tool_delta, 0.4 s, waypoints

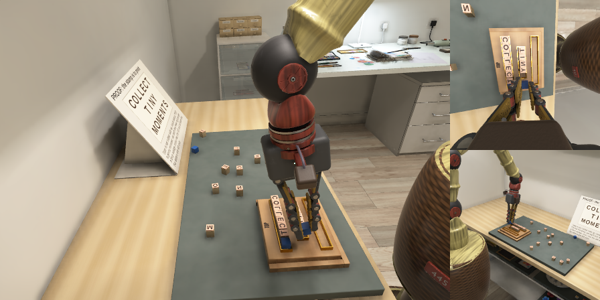R 124 372 351, 20 98 0, 98 -20 1, 15. Camera 472, -2 53 85, 100 5 0

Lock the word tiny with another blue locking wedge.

R502498503500500500485
